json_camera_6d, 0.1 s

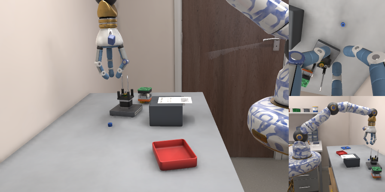R -109 -74 846, 5 97 25, -95 -4 31, 27, tips 0 -21 147, 18 11 147, -19 11 147. Base. Camera 322, -4 -96 -26
{"arm": {"position": [-0.109, -0.074, 0.846], "rotation": [-0.309, 0.256, -0.916, -0.950, -0.037, 0.310], "gripper": 0.027, "thumb": [0.000, -0.021, 0.147], "index": [0.018, 0.011, 0.147], "middle": [-0.019, 0.011, 0.147]}, "base": [0.000, 0.000, 0.000]}

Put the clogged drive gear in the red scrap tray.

{"arm": {"position": [-0.095, -0.089, 0.883], "rotation": [-0.309, 0.257, -0.916, -0.950, -0.034, 0.311], "gripper": 0.027, "thumb": [0.000, -0.021, 0.146], "index": [0.018, 0.010, 0.147], "middle": [-0.018, 0.011, 0.147]}, "base": [0.000, 0.000, 0.000]}
